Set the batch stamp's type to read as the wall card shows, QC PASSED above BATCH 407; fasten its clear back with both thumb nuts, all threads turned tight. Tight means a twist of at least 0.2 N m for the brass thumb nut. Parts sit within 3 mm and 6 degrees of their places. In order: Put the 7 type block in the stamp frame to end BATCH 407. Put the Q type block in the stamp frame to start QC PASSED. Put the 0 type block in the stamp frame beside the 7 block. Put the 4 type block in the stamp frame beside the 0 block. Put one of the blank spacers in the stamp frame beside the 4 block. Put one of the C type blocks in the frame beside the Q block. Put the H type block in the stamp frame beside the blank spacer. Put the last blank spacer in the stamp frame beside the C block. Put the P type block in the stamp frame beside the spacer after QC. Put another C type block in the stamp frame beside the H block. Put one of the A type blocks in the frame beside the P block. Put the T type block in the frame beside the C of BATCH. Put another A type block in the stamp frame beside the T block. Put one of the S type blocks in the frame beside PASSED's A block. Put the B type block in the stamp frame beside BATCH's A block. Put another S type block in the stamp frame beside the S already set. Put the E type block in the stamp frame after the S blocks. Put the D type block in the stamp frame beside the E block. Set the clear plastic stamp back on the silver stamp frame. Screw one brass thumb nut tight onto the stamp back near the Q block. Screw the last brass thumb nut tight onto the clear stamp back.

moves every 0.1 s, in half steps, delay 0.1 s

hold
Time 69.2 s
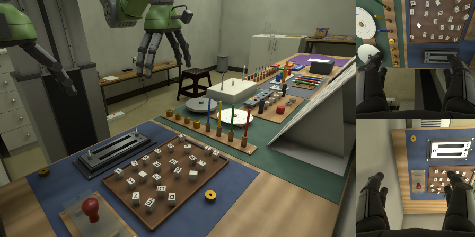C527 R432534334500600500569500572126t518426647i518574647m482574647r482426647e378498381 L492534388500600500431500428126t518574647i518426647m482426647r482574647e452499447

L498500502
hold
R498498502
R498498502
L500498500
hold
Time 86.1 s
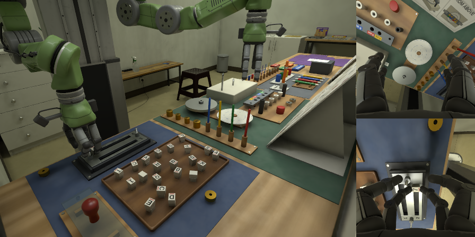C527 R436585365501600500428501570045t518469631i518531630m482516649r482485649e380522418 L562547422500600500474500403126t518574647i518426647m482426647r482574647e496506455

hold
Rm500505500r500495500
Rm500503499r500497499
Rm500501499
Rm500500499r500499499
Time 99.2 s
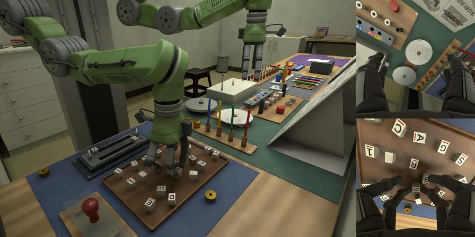C527 R495587347500600500544500590045t518469631i518531630m482517648r482484648e428525386 L562547422500600500474500403126t518574647i518426647m482426647r482574647e496506455

hold
Rr500507498
hold
hold
R496488500500500502500
R496474500
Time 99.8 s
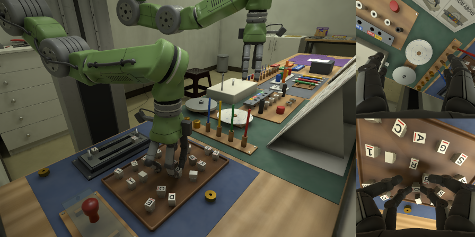C527 R495587347500600500544500590045t518469631i518531630m482516649r482485649e428525386 L562547422500600500474500403126t518574647i518426647m482426647r482574647e496506455

R494460504500504500500
R484456509500514500500
R463464523498536500500
R439480538498562502500
R418492551498586504500
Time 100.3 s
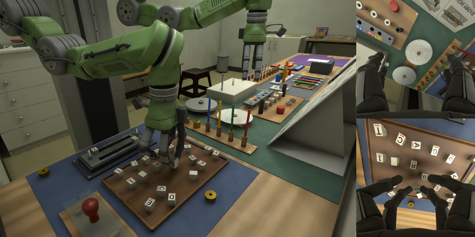C527 R493579348500600500550501587045t518469631i518531630m482516649r482485649e425524387 L562547422500600500474500403126t518574647i518426647m482426647r482574647e496506455

R404498559498602506500
R398500561498610506500
R398500559498612506500
R400502553500614508500
R400502549502612508500
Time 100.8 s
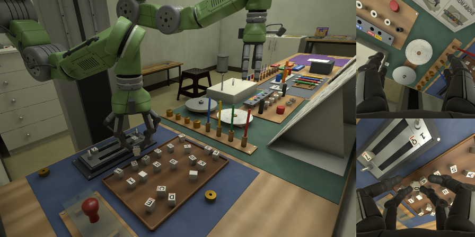C527 R468577363496600499599505513045t518469631i518531630m482516649r482485649e405531399 L562547422500600500474500403126t518574647i518426647m482426647r482574647e496506455

R407502543504604506500e429500538
R419502535504590504500e435492538
R441504526502564504500e455490529
R463506515502536504500e475496517
R484512505502516502500e490500508
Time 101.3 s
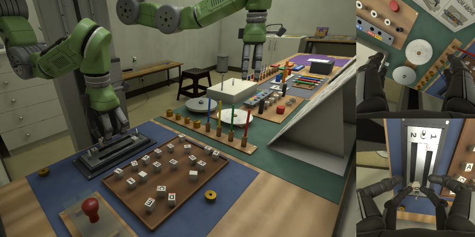C527 R447577373493600506576509436045t518469631i518531630m482516649r482485649e387531409 L562547422500600500474500403126t518574647i518426647m482426647r482574647e496506455

R494518502
R500518502
R498512500
R498506502
hold
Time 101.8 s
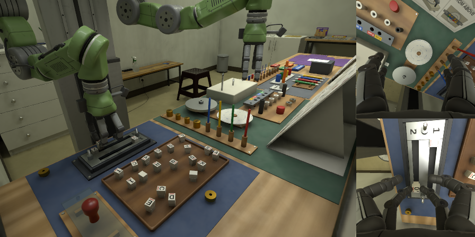C527 R446581374493599507571510431045t518469631i518531630m482516649r482485649e386532410 L562547422500600500474500403126t518574647i518426647m482426647r482574647e496506455

hold
hold
R496500496
R492500494
R492502496
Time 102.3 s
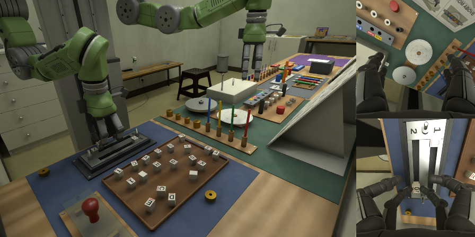C527 R445581374493599507572510431045t518469631i518531630m482516649r482485649e386532410 L562547422500600500474500403126t518574647i518426647m482426647r482574647e496506455

hold
R498504500
R500504500498500500500
hold
R498502500496500498500
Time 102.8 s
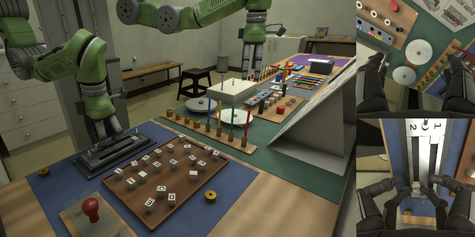C527 R445582373493599507572510431045t518469631i518531630m482516649r482485649e386532410 L562547422500600500474500403126t518574647i518426647m482426647r482574647e496506455

R496506502494500494500
R494508504492500490500
R494510506492500492500
R496508504492500494500
R496506502
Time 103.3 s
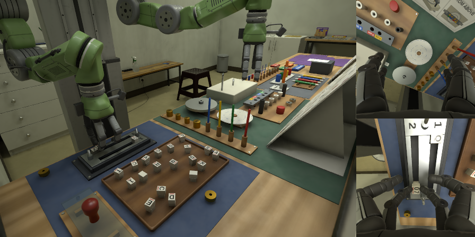C527 R444584374498600502572503430045t518469631i518531630m482516649r482485649e381533413 L562547422500600500474500403126t518574647i518426647m482426647r482574647e496506455

R496502502498500498500
hold
hold
hold
Rm500504500r500496500
